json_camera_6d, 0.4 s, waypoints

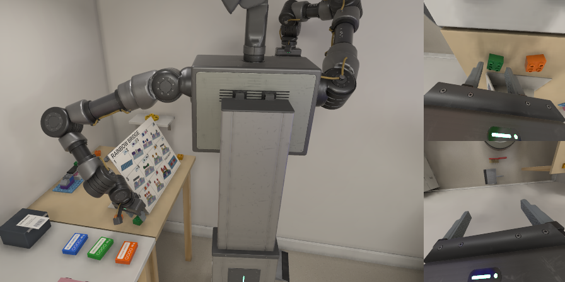R 348 -316 1401, -1 89 45, -100 -3 3, 110. L -297 299 1175, 14 65 75, -93 -18 33, 48. Base. Camera 833, 1 -89 -45
{"right": {"position": [0.348, -0.316, 1.401], "rotation": [-0.042, 0.447, -0.894, -0.999, -0.031, 0.031], "gripper": 0.110}, "left": {"position": [-0.297, 0.299, 1.175], "rotation": [-0.349, 0.739, -0.576, -0.927, -0.181, 0.328], "gripper": 0.048}, "base": [0.000, 0.000, 0.000]}

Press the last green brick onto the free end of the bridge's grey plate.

{"right": {"position": [0.348, -0.316, 1.401], "rotation": [-0.042, 0.447, -0.894, -0.999, -0.032, 0.031], "gripper": 0.110}, "left": {"position": [-0.297, 0.313, 1.182], "rotation": [-0.349, 0.739, -0.577, -0.927, -0.182, 0.328], "gripper": 0.048}, "base": [0.000, 0.000, 0.000]}
